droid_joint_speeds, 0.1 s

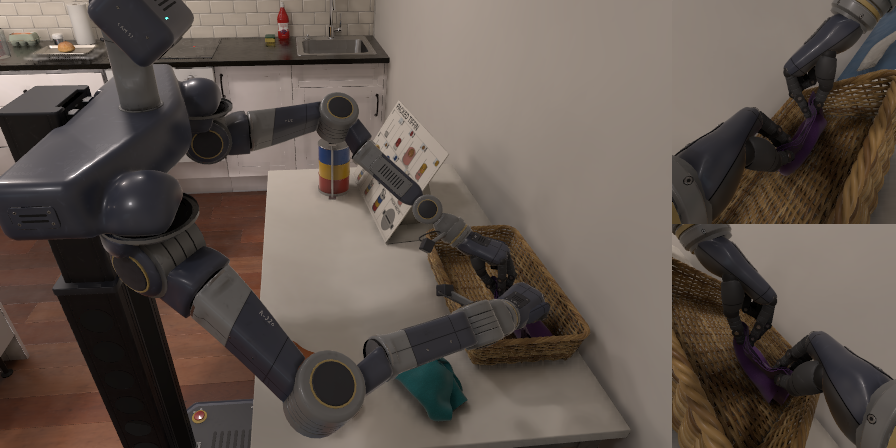R joints 31 66 -84 56 102 -17 -38, 724 -97 924, 41 30 -86, 70 50 51, 0, tips 15 39 125, 24 50 126, 2 48 125, -10 43 56, -22 42 51. L joints 12 88 -126 54 148 3 -36, 715 -8 919, 35 -25 -90, -73 53 -43, 0, tips 15 -37 126, 25 -52 126, 6 -52 127, -10 -43 56, -22 -42 51. Torso joints 590. Base. Camera 292 -750 1604, 7 83 -55, 100 -8 0

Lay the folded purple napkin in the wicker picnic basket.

[0.00, 0.12, -0.20, 0.03, -0.13, -0.03, 0.32, 1.00, 0.000, 0.000, 0.000, 0.000, 0.000, 0.000, 0.000, 0.000, 0.000, 0.000, 0.000, 0.000, 0.000, 0.000, 0.000, -0.08, 0.09, -0.19, 0.00, 0.11, -0.04, 0.10, 1.00, 0.000, 0.000, 0.000, 0.000, 0.000, 0.000, 0.000, 0.000, 0.000, 0.000, 0.000, 0.000, 0.000, 0.000, 0.000, 0.000, 0.000, 0.000, 0.00]
